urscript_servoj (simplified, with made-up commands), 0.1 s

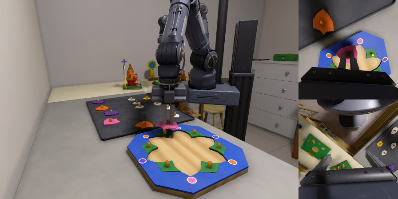R joints -30 10 4 107 -18 75 41, 342 -90 281, 0 0 -100, 0 100 0, 110. L joints 50 25 -34 94 14 46 17, 164 631 69, 0 0 -100, -97 -24 0, 11. Torso joints 510. Base. Camera 56 1183 304, 29 -92 -27, -95 -30 -2
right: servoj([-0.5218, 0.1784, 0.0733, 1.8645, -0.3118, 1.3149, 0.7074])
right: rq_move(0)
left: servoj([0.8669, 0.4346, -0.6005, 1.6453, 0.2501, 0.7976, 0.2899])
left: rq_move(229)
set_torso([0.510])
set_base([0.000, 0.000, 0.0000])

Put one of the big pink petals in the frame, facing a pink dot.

left: servoj([0.8880, 0.4327, -0.6345, 1.6554, 0.2906, 0.7990, 0.3800])
left: rq_move(254)
set_base([0.000, 0.000, -0.0003])
